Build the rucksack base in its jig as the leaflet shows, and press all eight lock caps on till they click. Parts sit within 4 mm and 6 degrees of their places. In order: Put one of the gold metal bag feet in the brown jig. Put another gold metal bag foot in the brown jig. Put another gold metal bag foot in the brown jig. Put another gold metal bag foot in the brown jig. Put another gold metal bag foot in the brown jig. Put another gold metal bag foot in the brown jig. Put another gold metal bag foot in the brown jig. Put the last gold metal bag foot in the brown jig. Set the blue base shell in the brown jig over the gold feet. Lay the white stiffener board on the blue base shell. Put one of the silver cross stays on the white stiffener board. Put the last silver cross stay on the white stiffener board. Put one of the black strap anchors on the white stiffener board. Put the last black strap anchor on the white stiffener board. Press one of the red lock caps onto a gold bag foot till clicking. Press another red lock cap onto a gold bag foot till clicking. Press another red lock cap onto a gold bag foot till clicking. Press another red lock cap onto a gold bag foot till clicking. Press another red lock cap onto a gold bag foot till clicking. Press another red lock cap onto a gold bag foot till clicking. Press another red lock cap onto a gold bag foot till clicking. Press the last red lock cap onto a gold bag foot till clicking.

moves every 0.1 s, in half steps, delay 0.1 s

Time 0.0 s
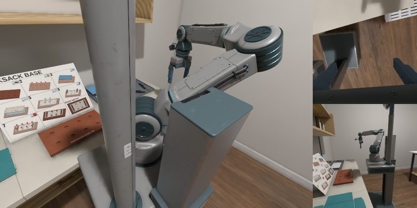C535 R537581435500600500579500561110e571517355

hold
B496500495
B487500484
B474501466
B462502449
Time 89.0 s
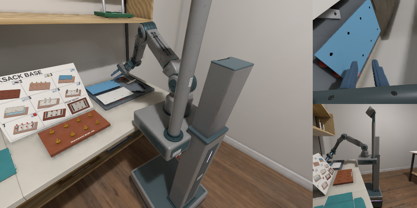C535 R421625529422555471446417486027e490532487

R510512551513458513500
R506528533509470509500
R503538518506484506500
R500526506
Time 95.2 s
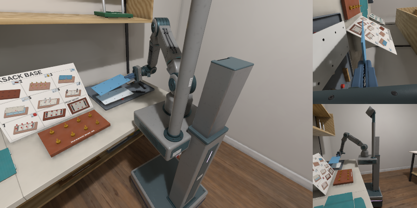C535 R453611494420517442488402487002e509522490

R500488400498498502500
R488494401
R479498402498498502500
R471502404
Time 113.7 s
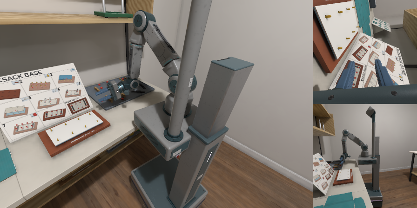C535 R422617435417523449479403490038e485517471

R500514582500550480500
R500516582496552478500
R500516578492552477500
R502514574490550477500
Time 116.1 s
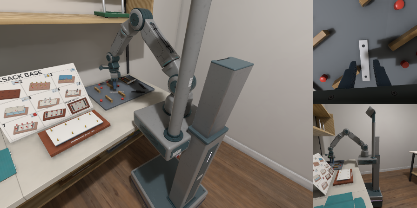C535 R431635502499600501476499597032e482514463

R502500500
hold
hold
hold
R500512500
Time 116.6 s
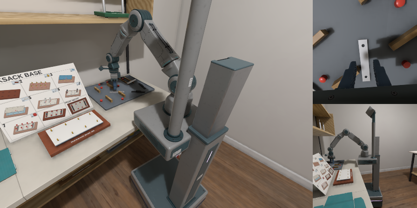C535 R431636502500600500476500597032e481515463

R500524500
R500534500498500500500
R500534500
R502532500
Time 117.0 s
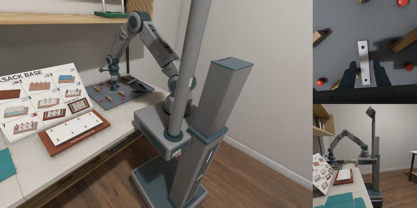C535 R431640502500600500476500597032e480518465

R502526500
R500516500
hold
hold
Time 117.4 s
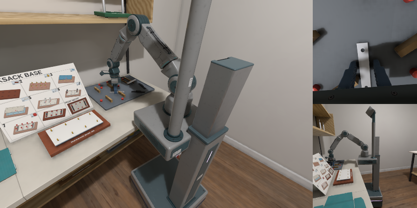C535 R432645502500600499476500597032e478521466

R500500500500500500468
hold
hold
hold
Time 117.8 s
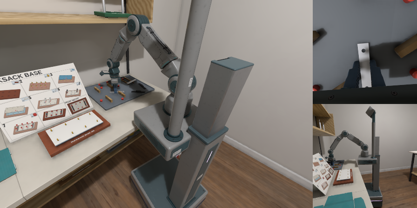C535 R431645502500600500476500597019e478521466

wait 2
R500476500
R500452494500502500500
R494432469500508500500
R487432439500516500500
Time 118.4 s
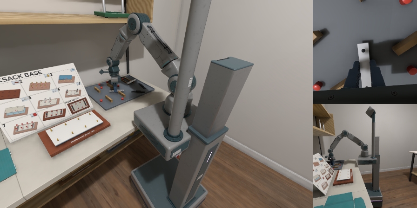C535 R431641502500600500477500597019e480518465

R477452406500526498500
R473478384500534498500
R472492373500536498500
R472494373500536500500
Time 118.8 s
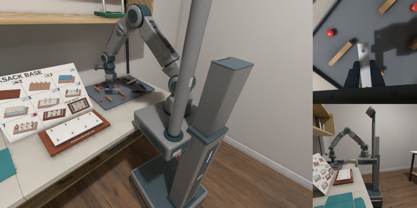C535 R427631485500600500494500600019e480509452

R472494373500534500500
R472494373498534500500
R472494373498536500500
R472494373500536500500
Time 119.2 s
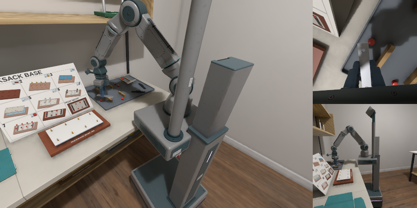C535 R421630458500600500519500598019e476506435

R472494373500536500500
R470494373500536500500
R471494375500536500500
R473496376500534498500
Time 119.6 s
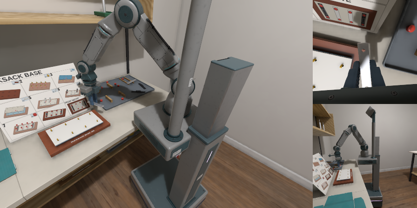C535 R414628432500600500543500590019e474506419

R475498384498532500500
R476502398498528500500e495518431
R483512429500520500500e492520447
R489520457500512500500
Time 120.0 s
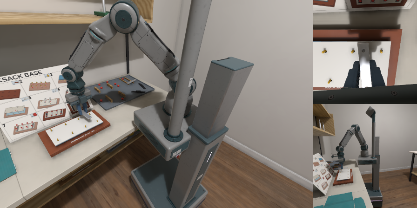C535 R409628408500600500563500578019e472509403

R497518484
hold
hold
hold
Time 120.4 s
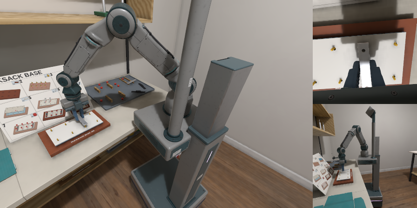C535 R407631403500600500567500574019e471512400

R498510502502502502500
R500520502
R500526502
R500522502
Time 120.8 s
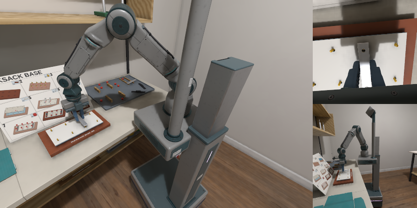C535 R407633403499600501567500574019e470513399

R500518500
R500514500
R500510500
hold
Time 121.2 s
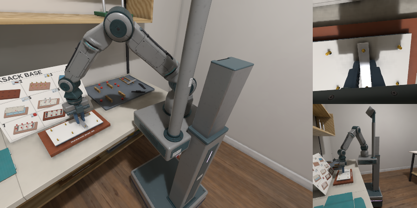C535 R407637403499600501567500574019e468515399

hold
R500502500500500500512
hold
hold
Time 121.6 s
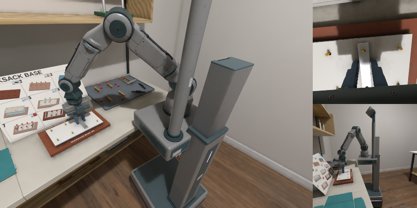C535 R407637403499600501567500574031e468515399

hold
R502488504
R503466508
R511456535500510500500
R526468576498522498500
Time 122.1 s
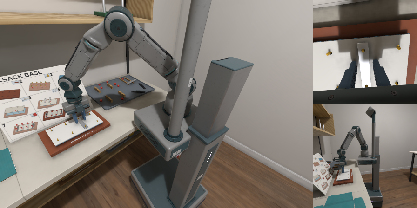C535 R407635403500600501567500574031e469513399

R538486611498532498500
R541494625496536498500
R541496625496536498500
R541498625496536498500
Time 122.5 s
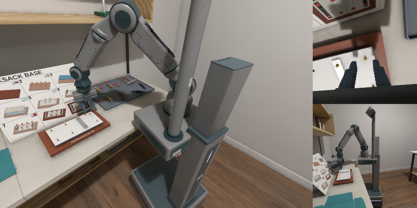C535 R414630423500600499581500559031e473508409

R541498625498536498500
R541498625498536498500
R541498625496536498500
R541498625496536498500
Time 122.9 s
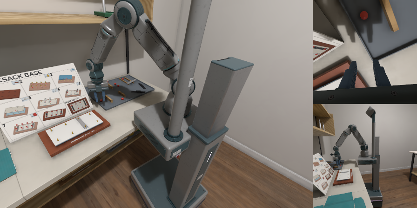C535 R423630449501600497593500536031e474506422

R541498625498536500500
R541498625498536500500e502512558
R541498625496536500500e499516560
R539498625496536500500
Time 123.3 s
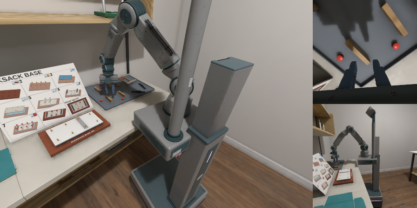C535 R432629475500600494599500511031e475508436

R541498625496536500503
R541498625496536500500
R541498625498536500500
R539498625498536502500
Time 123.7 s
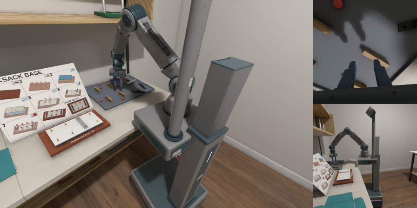C535 R440629500499600490599500485034e476512450

R539498625498534502500
R541498625496536502500
R537500619496534502500
R534502611498532502500
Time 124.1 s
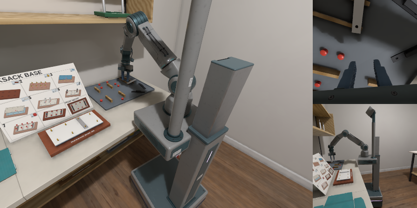C535 R449628526496599489592500461034e478520465

R527512586500524502500
R518524556500516500500
R506524525500508500500
R501514508
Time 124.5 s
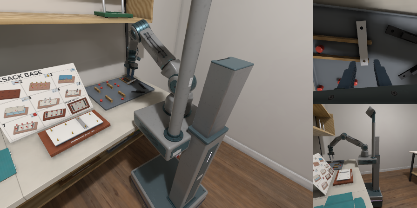C535 R455631544493599488583500445034e481530477

hold
hold
hold
hold
R500518498
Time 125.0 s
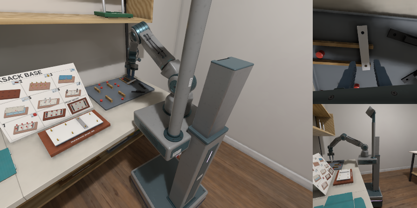C535 R455633545493599488583500444034e481531479

R500536498500500502500
R500546498
R500538498
R500524498
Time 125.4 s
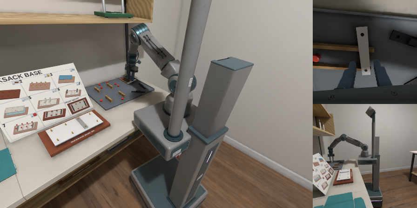C535 R455638545492599488583500444034e480534480

hold
hold
R500498500500502500466
hold
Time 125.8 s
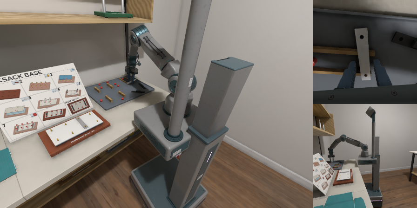C535 R455642545492599488583500444034e480536481

R500500500500500500500
hold
hold
hold
R500474498
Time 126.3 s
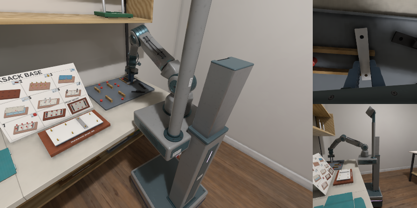C535 R455641545492599488582500443019e480536481

R497450490500498500500
R486442453500488500500e491450455
R471456412500476500500
R459474383500470498500
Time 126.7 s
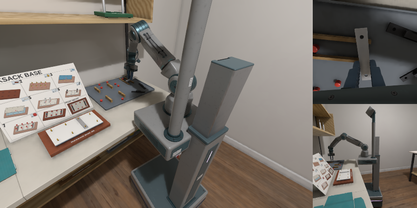C535 R453633539492599488585501448019e480530476

R460488373500468498500
R460496371500466500500
R458496370500466500500
R460496371500466500500
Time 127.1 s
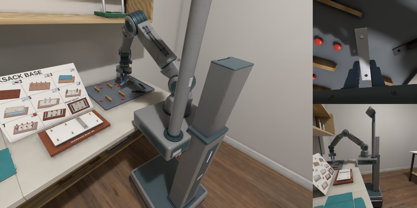C535 R444630513495599487595501469019e477518461

R458496370498466500500
R460496371498466500500
R458496370500466500500
R460496371500468498500
